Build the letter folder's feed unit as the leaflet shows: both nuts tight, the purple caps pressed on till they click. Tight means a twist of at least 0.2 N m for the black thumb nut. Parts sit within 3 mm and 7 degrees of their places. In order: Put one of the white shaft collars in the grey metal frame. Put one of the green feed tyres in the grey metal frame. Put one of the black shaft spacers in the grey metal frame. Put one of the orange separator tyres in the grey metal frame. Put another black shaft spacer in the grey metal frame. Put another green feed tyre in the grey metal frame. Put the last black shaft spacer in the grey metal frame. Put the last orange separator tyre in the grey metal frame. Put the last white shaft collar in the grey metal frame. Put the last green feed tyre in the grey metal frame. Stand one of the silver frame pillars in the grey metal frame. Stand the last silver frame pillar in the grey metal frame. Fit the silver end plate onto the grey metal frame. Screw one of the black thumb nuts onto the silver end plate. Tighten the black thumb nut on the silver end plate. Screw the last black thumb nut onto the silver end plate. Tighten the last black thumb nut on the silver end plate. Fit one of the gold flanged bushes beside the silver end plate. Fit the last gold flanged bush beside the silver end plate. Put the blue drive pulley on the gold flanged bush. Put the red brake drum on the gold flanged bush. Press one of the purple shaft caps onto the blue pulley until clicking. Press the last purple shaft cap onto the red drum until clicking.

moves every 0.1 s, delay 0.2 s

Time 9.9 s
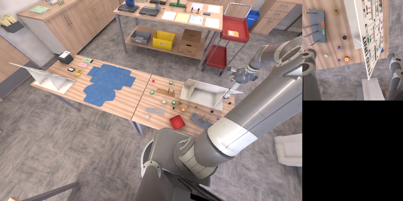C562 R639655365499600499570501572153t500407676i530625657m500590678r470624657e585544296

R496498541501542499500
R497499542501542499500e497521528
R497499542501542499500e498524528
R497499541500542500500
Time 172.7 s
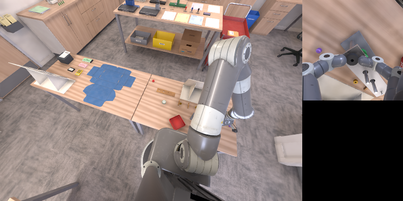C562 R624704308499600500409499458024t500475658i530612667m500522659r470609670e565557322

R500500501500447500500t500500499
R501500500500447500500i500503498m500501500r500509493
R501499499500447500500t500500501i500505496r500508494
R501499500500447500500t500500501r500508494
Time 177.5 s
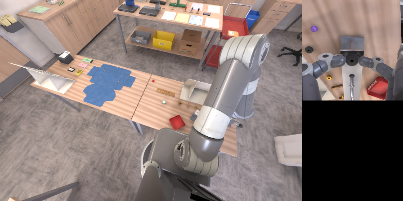C562 R624704307500600500461500408025t500474657i530607671m500522658r470614666e570554317

R501500500500447500500r500505496
R500500500500455501500t500504501i500515487m500498501r500510492
R500500500500493501500t500504499i500510492m500495498r500507494
R499500500500534500500t500509496i500504497m500486493r500502498
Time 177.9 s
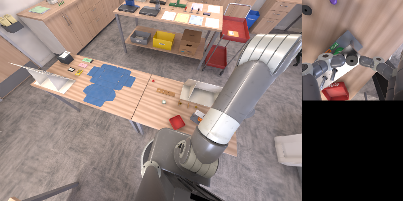C562 R625704307500600499530499405026t500474657i530615665m500523659r470617664e577549308

R499500500500551500500t500513494i500498502m500481490r500494505
R499500500500554500500i500493506m500484492r500492506
R500500500500554500500i500491507m500484493r500492506
R500500500500553499500i500493505m500485494r500492506
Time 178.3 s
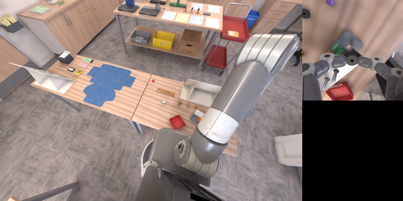C562 R624704307499600500473499404018t500477657i530617664m500519658r470617663e571553316

R499500500500553499500t500509496i500495504m500487495r500492505
R499500500500553500500t500506497i500498501m500491496r500495503
R500500501500553500500t500502499i500501499m500497499r500502499
R500500501500546500500t500499500i500504498m500500499r500506496
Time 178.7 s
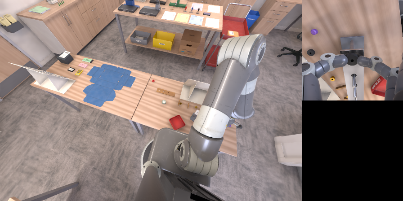C562 R624704308499600500411500455018t500478657i530609670m500519659r470607670e563560325

R500500500500507500500t500498500m500501500e499501500
R500501500500466500500t500498499m500502499
R500500499500449500500
R500500499500446500500t500499500
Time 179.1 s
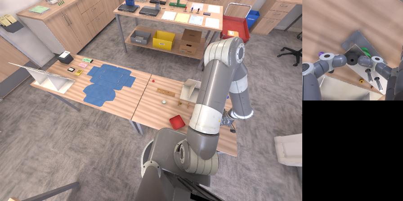C562 R624704308499600500405500467023t500475657i530612668m500521659r470613666e562560326

R500500500500446500500
R501499500500447500500
R501499499500447500500i500502499r500501499
R500500500500447500500i500504497m500500501r500504497
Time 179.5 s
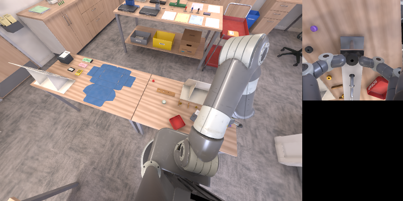C562 R624704307500600500451500413025t500474657i530612667m500522658r470613666e570553317

R500500500500447500500
R501499500500454500500i500510491m500498502r500510492
R500500500500493500500t500503500i500508493m500498500r500507494
R500500500500534500500t500508497i500501499m500490495r500501500e493505511
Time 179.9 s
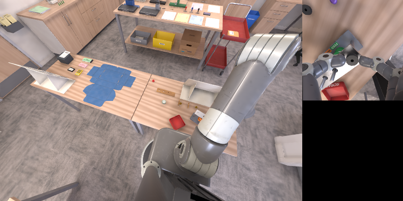C562 R625704307500600500530500405025t500474657i530616664m500522659r470617663e576549309

R499500500500551500500t500513494i500493506m500483490r500492506
R500500500500554500500t500513494m500482490
R500500500500554500500t500512495i500492506m500483492r500492506
R499500500500553500500t500510496i500492506m500485493r500492505
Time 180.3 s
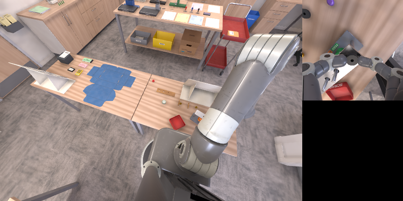C562 R624704307500600500483500401018t500478656i530618663m500519658r470617663e571553316

R499500500500553500500t500509496i500492505m500487494r500492505
R500500500500553500500t500506497i500495503m500491496r500495503
R500500500500553500500t500502499i500502499m500497499r500502499
R499500500500546500500t500499500i500506496m500500499r500506497
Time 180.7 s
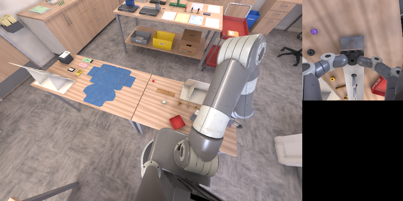C562 R624704308499600500411500455018t500478657i530607670m500519659r470607669e563560325

R500500500500507500500t500498500m500501500r500505497
R500501500500466500500t500498500i500502498m500502500
R500500499500449500500i500505496m500501500e517482481
R500500499500446500500i500505497
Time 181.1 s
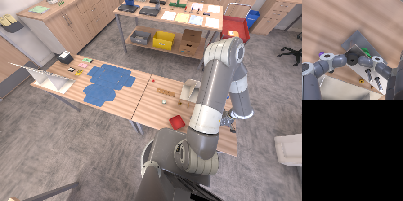C562 R624704308499600501403500477022t500476657i530609669m500521659r470613667e562561326

R500500500500446500500m500500499
R500500500500446500500t500500499i500505496
R501499500500447500500i500501499
R501499500500448500500
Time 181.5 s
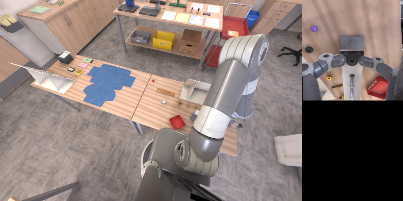C562 R624704307499600500452500413024t500475657i530613667m500522658r470613666e570554317

R500500500500447500500
R500500500500450500500
R501500500500470500500
R501499500500491500500
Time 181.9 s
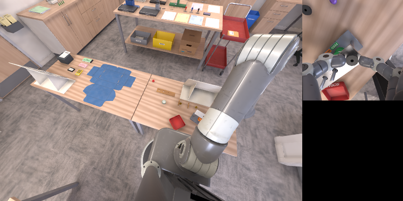C562 R625704307500600499531499405024t500475657i530613666m500522658r470613666e576549309

hold
hold
R499500499500524500500t500500501i500511491m500498502r500512491
R499501499500546500500t500506499i500508493m500493498r500509493
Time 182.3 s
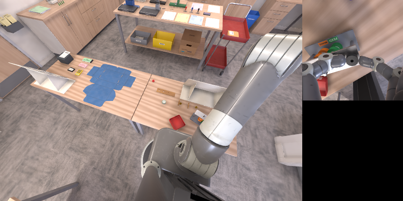C562 R625704308500600499547499412025t500474657i530613666m500522658r470613666e577548308

R499500501500553500500t500512495i500501499m500484492r500500499e487510517
R500500500500553500500t500516493i500492506m500479487r500494505
R500500500500553500500t500512494m500482490r500494505
R500500500500553499500t500512495i500492506m500483492r500496503
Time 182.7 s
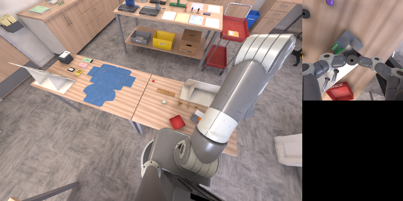C562 R624704308499600500473499404018t500478656i530617663m500519658r470614666e571553316

R500500500500553499500t500510496i500492505m500485493r500496503
R500500500500553500500t500507498i500495503m500490496
R500500500500553500500t500502499i500502499m500496498r500501499
R500500500500545500500t500499500i500506496m500500499r500503498
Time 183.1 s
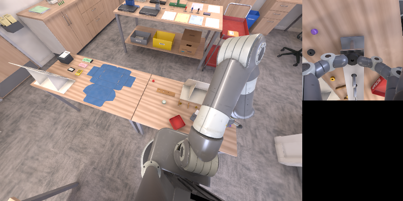C562 R624704308500600500416500446018t500478657i530608669m500519659r470611668e563560325

R500501500500507500500t500497499m500501499
R500501500500467500500m500501499
R500500499500449500500
R500500499500446500500
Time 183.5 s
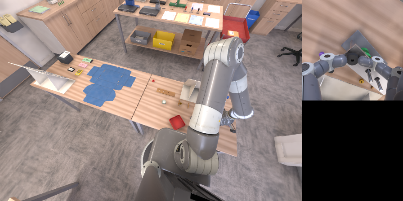C562 R624704308500600500405500468023t500476656i530613666m500521658r470612667e562561326

R500500500500446500500
R501499500500446500500e519484478
R501499500500447500500
R501500500500447500500
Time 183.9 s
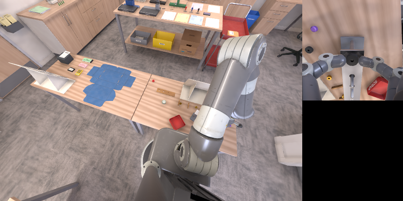C562 R624704307500600500452500413024t500475656i530613666m500522658r470613667e569554317

R500500500500447500500
R500499500500455500500t500500502i500511491m500498502r500512490
R500499499500493500500t500505500i500509493m500496499r500510491
R500500500500534500500t500511497i500501499m500486494r500505496
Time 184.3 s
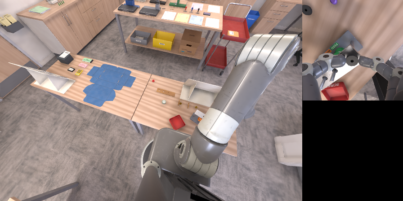C562 R625704308500600500537500407024t500475657i530616664m500521659r470616665e576549309

R499501500500552500500t500516492i500492506m500480488r500495504
R500501500500554500500t500512494m500484491r500492506
R500500500500554500500t500511495i500492506m500485493r500492506
R499500500500554500500t500509496i500492505m500487494r500492506e485514519
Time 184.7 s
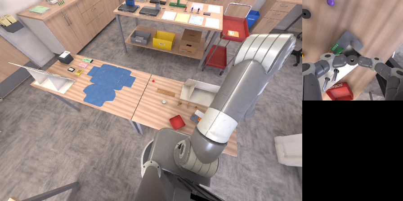C562 R624704307500600500483500401018t500478657i530616664m500519658r470619662e570553316

R499500500500553500500t500508497i500492505m500489496r500492505
R499501500500553500500t500505498i500495503m500492497r500495503
R499501500500553500500t500502499i500502499m500497499r500502499
R499501501500545500500t500499500i500505497m500500499r500506496
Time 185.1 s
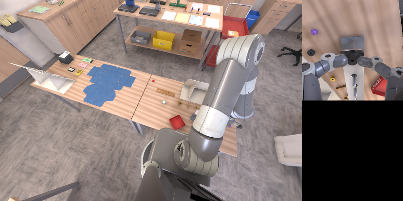C562 R624704308500600500410500455018t500478657i530606670m500519659r470607670e563560325

R500501500500507500500t500498500m500502500
R500501500500466500500t500498500m500502500r500503497
R500500499500449500500r500504497
R500500499500446500500r500507495
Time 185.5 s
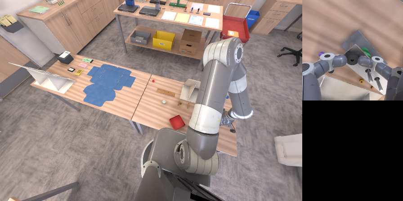C562 R624704307500600500403500477022t500476657i530610668m500521659r470609669e562562326

R500500500500446500500
R501500500500447500500r500505496
R501499500500447500500t500500499r500504497e518485477
R500499500500447500500
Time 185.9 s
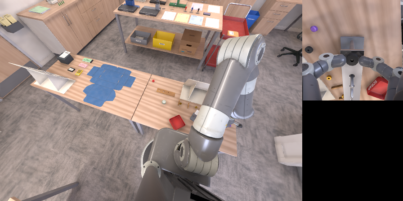C562 R624705307500600500451500413024t500475657i530611667m500522659r470613667e569555318

R500500500500447500500
R500500500500451500500t500504501i500514489m500497501r500510491
R501499500500470500500
Rt500500501m500501501
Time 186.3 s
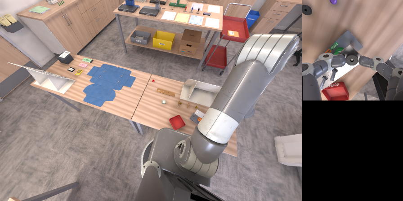C562 R625704308500600500531500405024t500475657i530611667m500522659r470616664e576549309

Rt500505497i500501500m500492496r500504497
R500500499500501501500t500512493i500494505m500482489r500499500
Rt500516491i500493506m500475485r500495504
R499499499500500500500i500492506r500492506
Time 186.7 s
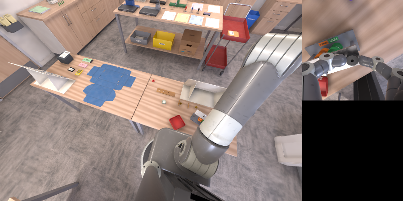C562 R625704308500600500547500412020t500477657i530622659m500520659r470620661e577548308

R499499499t500517492i500492506m500476487r500492506
R499499499500504500500i500492506r500492506
R499499499500523500500t500517491i500492505m500476486r500492505
R499500499500539500500i500492505r500493505
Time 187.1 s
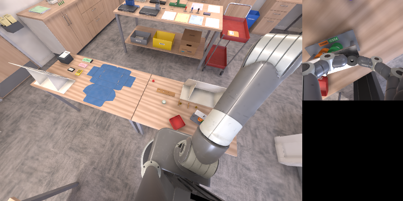C562 R625704308500600500545500411019t500477658i530612667m500519659r470611668e577548308

R499500499500529500500t500516491i500492505m500477486r500495503
Rt500515492i500492505m500477487
Ri500493504m500478487r500500499
Ri500496502r500499500
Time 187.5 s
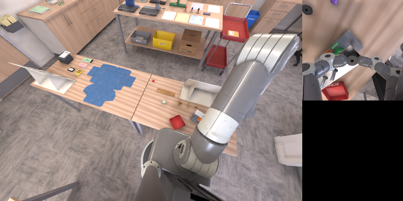C562 R625704308499600500509500400019t500477658i530602673m500519659r470604673e574551312

R499500499500504500500t500514492m500479488r500497502
R498500499500523500500i500498500r500494503
R498500500500539500500
R498500500500529500500i500497501r500498501
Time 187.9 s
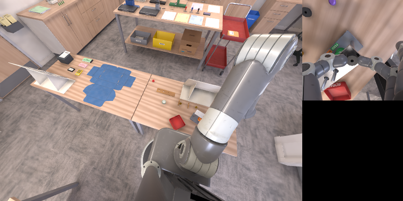C562 R625704308499600500494500400019t500477658i530598675m500519659r470601674e572551314

Rr500498501
hold
hold
R499500500499523500500
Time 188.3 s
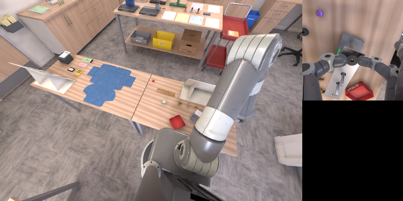C562 R624704307499600500469500405019t500477658i530595676m500519659r470598675e570553317

R499500500499542500500
R499500501500530499500
R499500501
R499500501500501500500
